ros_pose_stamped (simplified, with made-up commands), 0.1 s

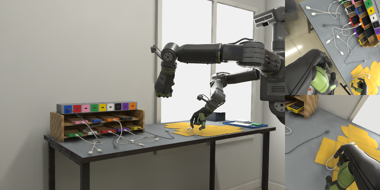R 431 61 42, 16 19 -97, 77 -64 0, 37, tips 15 11 112, 15 82 113, 6 43 74, -10 40 66, -22 40 60. L 472 417 265, -5 -90 -42, -55 -33 77, 6, tips 17 -32 106, 18 -62 108, 6 -43 74, -10 -40 66, -21 -39 59. Base. Camera 46 1594 303, 43 -90 -5, -90 -43 1
right_pose: {position: {x: 0.4306, y: 0.0609, z: 0.0418}, orientation: {x: -0.898, y: -0.423, z: -0.112, w: 0.052}}
right_gripper: {position: 0.0367}
right_thumb: {thumb_x: 0.0147, thumb_y: 0.0113, thumb_z: 0.1124}
right_index: {index_x: 0.0148, index_y: 0.0825, index_z: 0.1132}
right_middle: {middle_x: 0.0060, middle_y: 0.0435, middle_z: 0.0743}
right_ring: {ring_x: -0.0096, ring_y: 0.0402, ring_z: 0.0658}
right_little: {little_x: -0.0218, little_y: 0.0396, little_z: 0.0596}
left_pose: {position: {x: 0.4718, y: 0.4165, z: 0.2648}, orientation: {x: 0.804, y: -0.257, z: 0.134, w: 0.520}}
left_gripper: {position: 0.0058}
left_thumb: {thumb_x: 0.0173, thumb_y: -0.0321, thumb_z: 0.1064}
left_index: {index_x: 0.0178, index_y: -0.0624, index_z: 0.1079}
left_middle: {middle_x: 0.0060, middle_y: -0.0433, middle_z: 0.0740}
left_ring: {ring_x: -0.0096, ring_y: -0.0404, ring_z: 0.0663}
left_little: {little_x: -0.0209, little_y: -0.0394, little_z: 0.0593}
base: {forward: 0.0000, left: 0.0000, turn_left: 0.000}

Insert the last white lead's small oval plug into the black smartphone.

right_pose: {position: {x: 0.4291, y: 0.0440, z: 0.0442}, orientation: {x: -0.911, y: -0.393, z: -0.115, w: 0.048}}
right_gripper: {position: 0.0438}
right_thumb: {thumb_x: 0.0147, thumb_y: 0.0058, thumb_z: 0.1219}
right_index: {index_x: 0.0153, index_y: 0.0880, index_z: 0.1247}
right_middle: {middle_x: 0.0060, middle_y: 0.0435, middle_z: 0.0744}
right_ring: {ring_x: -0.0096, ring_y: 0.0402, ring_z: 0.0653}
right_little: {little_x: -0.0216, little_y: 0.0396, little_z: 0.0597}
left_pose: {position: {x: 0.4717, y: 0.4165, z: 0.2648}, orientation: {x: 0.804, y: -0.257, z: 0.134, w: 0.519}}
left_gripper: {position: 0.0062}
left_thumb: {thumb_x: 0.0171, thumb_y: -0.0317, thumb_z: 0.1064}
left_index: {index_x: 0.0177, index_y: -0.0622, index_z: 0.1076}
left_middle: {middle_x: 0.0057, middle_y: -0.0438, middle_z: 0.0736}
left_little: {little_x: -0.0215, little_y: -0.0395, little_z: 0.0588}
base: {forward: 0.0000, left: 0.0001, turn_left: 0.000}
